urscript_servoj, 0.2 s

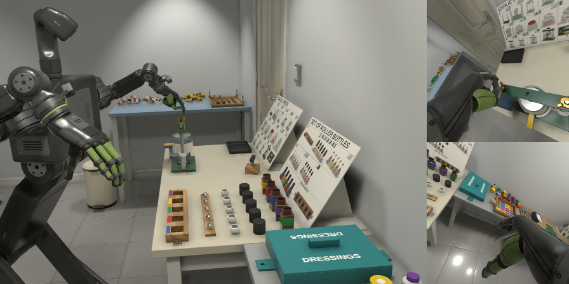R joints 119 99 -91 122 -93 82 -157, 362 -425 313, -1 0 -100, 100 0 -1, 96, tips 15 -12 123, 21 106 124, 4 106 125, -13 107 122, -28 104 102. L joints 120 122 -96 132 57 -99 60, 237 549 240, 0 -2 -100, -51 -86 2, 0, tips 33 -78 94, 29 -110 121, 5 -40 64, -10 -38 59, -22 -37 55. Torso joints 434. Base. Camera 759 -1119 597, -19 94 -28, 98 19 -3
servoj([2.0705, 1.7239, -1.5812, 2.1220, -1.6287, 1.4326, -2.7375]) # right
rq_move(0) # right
set_thumb([0.015, -0.012, 0.123]) # right
set_index([0.021, 0.106, 0.124]) # right
set_middle([0.004, 0.106, 0.125]) # right
set_ring([-0.013, 0.107, 0.122]) # right
set_little([-0.028, 0.104, 0.102]) # right
servoj([2.0937, 2.1367, -1.6792, 2.2993, 0.9966, -1.7264, 1.0431]) # left
rq_move(255) # left
set_thumb([0.033, -0.078, 0.094]) # left
set_index([0.029, -0.110, 0.121]) # left
set_middle([0.005, -0.040, 0.064]) # left
set_ring([-0.010, -0.038, 0.059]) # left
set_little([-0.022, -0.037, 0.055]) # left
set_torso([0.434])
set_base([0.000, 0.000, 0.0000])

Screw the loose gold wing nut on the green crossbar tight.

set_thumb([0.032, -0.072, 0.101]) # left
set_index([0.027, -0.109, 0.122]) # left
set_ring([-0.010, -0.037, 0.059]) # left
set_little([-0.022, -0.038, 0.055]) # left
set_base([0.000, 0.000, 0.0003])
